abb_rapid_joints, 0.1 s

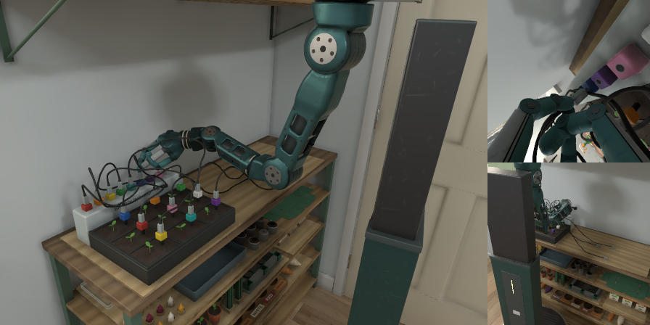R joints 12 12 91 60 -36 166, 619 56 1016, 52 66 -54, -84 28 -47, 8, tips 0 -1 147, -19 -11 99, -13 7 150. Torso joints 774. Base. Camera -101 779 1476, 41 -82 -41, -89 -46 3
MoveAbsJ [12.0,12.1,90.6,60.3,-36.4,166.3], vmax, fine, tool0;
g_MoveTo 8.4;
Set_thumb [0.0,-1.2,146.8];
Set_index [-18.5,-10.7,99.1];
Set_middle [-12.8,7.4,149.8];
Set_torso [774.4];
Set_base [0.0,0.0,0.0];

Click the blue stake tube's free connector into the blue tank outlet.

MoveAbsJ [11.3,11.4,89.4,60.0,-34.5,165.8], vmax, fine, tool0;
g_MoveTo 15.3;
Set_thumb [0.0,18.3,131.0];
Set_index [-18.6,-10.3,99.0];
Set_middle [6.9,-4.5,136.0];
